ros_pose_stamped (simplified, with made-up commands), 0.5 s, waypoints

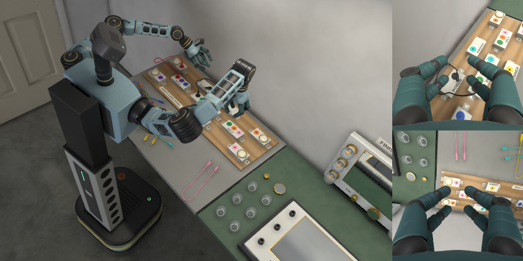R 322 -459 389, 0 0 -100, 0 100 0, 20, tips 19 -18 131, 19 18 131, -19 18 131, -19 -18 131. L 628 -95 218, 28 -71 -64, -93 -37 0, 30, tips 19 23 131, 19 -23 131, -19 -23 131, -19 23 131. Base. Camera -586 -897 1500, 51 34 -79, 63 -77 7
right_pose: {position: {x: 0.3223, y: -0.4591, z: 0.3889}, orientation: {x: 0.000, y: -1.000, z: -0.001, w: 0.001}}
right_gripper: {position: 0.0201}
right_thumb: {thumb_x: 0.0186, thumb_y: -0.0179, thumb_z: 0.1313}
right_index: {index_x: 0.0186, index_y: 0.0183, index_z: 0.1312}
right_middle: {middle_x: -0.0186, middle_y: 0.0183, middle_z: 0.1312}
right_ring: {ring_x: -0.0186, ring_y: -0.0183, ring_z: 0.1312}
left_pose: {position: {x: 0.6281, y: -0.0951, z: 0.2181}, orientation: {x: 0.751, y: -0.508, z: 0.350, w: 0.237}}
left_gripper: {position: 0.0297}
left_thumb: {thumb_x: 0.0185, thumb_y: 0.0228, thumb_z: 0.1313}
left_index: {index_x: 0.0186, index_y: -0.0231, index_z: 0.1311}
left_middle: {middle_x: -0.0186, middle_y: -0.0231, middle_z: 0.1309}
left_ring: {ring_x: -0.0186, ring_y: 0.0232, ring_z: 0.1309}
base: {forward: 0.0000, left: 0.0000, turn_left: 0.000}

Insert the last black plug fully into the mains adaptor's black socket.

right_pose: {position: {x: 0.3224, y: -0.4587, z: 0.3891}, orientation: {x: 0.000, y: -1.000, z: -0.001, w: 0.000}}
right_thumb: {thumb_x: 0.0186, thumb_y: -0.0181, thumb_z: 0.1313}
right_index: {index_x: 0.0186, index_y: 0.0186, index_z: 0.1314}
right_middle: {middle_x: -0.0186, middle_y: 0.0186, middle_z: 0.1314}
right_ring: {ring_x: -0.0186, ring_y: -0.0186, ring_z: 0.1314}
left_pose: {position: {x: 0.6267, y: -0.0970, z: 0.1438}, orientation: {x: 0.717, y: -0.459, z: 0.443, w: 0.282}}
left_gripper: {position: 0.0013}
left_thumb: {thumb_x: 0.0185, thumb_y: 0.0132, thumb_z: 0.1292}
left_index: {index_x: 0.0186, index_y: -0.0107, index_z: 0.1280}
left_middle: {middle_x: -0.0186, middle_y: -0.0110, middle_z: 0.1283}
left_ring: {ring_x: -0.0186, ring_y: 0.0100, ring_z: 0.1279}
base: {forward: 0.0000, left: -0.0001, turn_left: 0.000}
